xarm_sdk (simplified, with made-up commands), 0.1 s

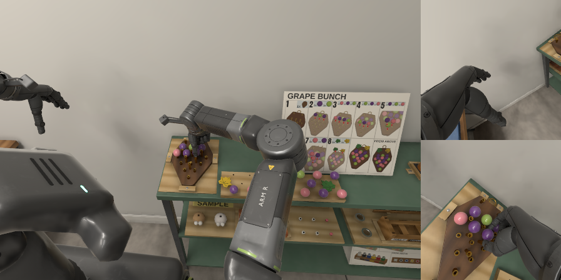R 580 -67 61, -24 -2 -97, 97 5 -24, 15, tips 15 25 124, 15 67 125, 6 44 68, -10 41 60, -22 40 54. L 466 332 290, 0 0 -100, -100 0 0, 96, tips 15 12 123, 21 -106 124, 4 -106 125, -13 -107 122, -28 -104 102. Base. Camera -26 -205 714, 71 10 -70, 11 -99 -2
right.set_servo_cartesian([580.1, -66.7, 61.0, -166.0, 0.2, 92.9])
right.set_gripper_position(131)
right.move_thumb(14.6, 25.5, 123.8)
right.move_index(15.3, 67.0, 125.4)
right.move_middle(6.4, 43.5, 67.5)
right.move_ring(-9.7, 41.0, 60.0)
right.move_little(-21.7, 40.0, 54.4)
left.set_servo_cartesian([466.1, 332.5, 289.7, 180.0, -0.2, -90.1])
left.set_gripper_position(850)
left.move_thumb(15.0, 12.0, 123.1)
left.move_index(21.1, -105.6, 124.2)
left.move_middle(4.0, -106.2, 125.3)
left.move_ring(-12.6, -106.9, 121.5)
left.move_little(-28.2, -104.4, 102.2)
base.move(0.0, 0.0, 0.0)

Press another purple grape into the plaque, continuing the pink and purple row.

right.set_servo_cartesian([580.2, -66.8, 61.0, -166.0, 0.2, 92.9])
right.set_gripper_position(125)
right.move_index(14.8, 67.6, 125.4)
right.move_middle(6.4, 43.5, 67.7)
right.move_ring(-9.8, 41.0, 60.0)
right.move_little(-21.1, 40.6, 54.0)
left.set_servo_cartesian([466.0, 332.5, 289.6, 180.0, -0.2, -90.1])
base.move(0.1, 0.0, 0.0)
